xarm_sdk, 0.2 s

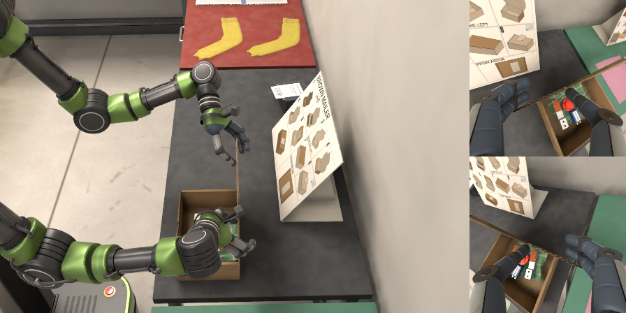R 665 -150 229, 53 41 -74, 44 -88 -17, 55, tips 0 -37 146, 12 36 147, -12 35 146. L 671 121 228, 51 -44 -74, -49 -86 17, 55, tips 0 37 146, 12 -35 146, -12 -36 146. Base. Camera 635 -803 1151, 2 70 -71, 100 -4 -1
right.set_servo_cartesian([665.2, -150.2, 228.5, -167.1, -40.3, 18.4])
right.set_gripper_position(373)
right.move_thumb(0.0, -37.0, 145.8)
right.move_index(11.5, 35.5, 146.7)
right.move_middle(-11.5, 35.5, 146.4)
left.set_servo_cartesian([671.3, 121.3, 228.4, 167.2, -40.6, -21.2])
left.set_gripper_position(372)
left.move_thumb(0.0, 36.7, 145.6)
left.move_index(11.5, -35.5, 146.3)
left.move_middle(-11.5, -35.6, 146.2)
base.move(0.0, 0.0, 0.0)

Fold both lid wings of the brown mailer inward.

right.set_servo_cartesian([658.7, -150.3, 228.7, -166.9, -38.9, 6.3])
right.set_gripper_position(375)
right.move_thumb(0.0, -37.3, 145.8)
right.move_index(11.5, 35.8, 146.7)
left.set_servo_cartesian([665.7, 121.7, 228.5, 167.4, -39.0, -9.2])
left.set_gripper_position(375)
left.move_thumb(0.0, 37.0, 145.6)
left.move_index(11.5, -35.8, 146.3)
left.move_middle(-11.5, -36.0, 146.3)
base.move(0.1, 0.2, 0.0)
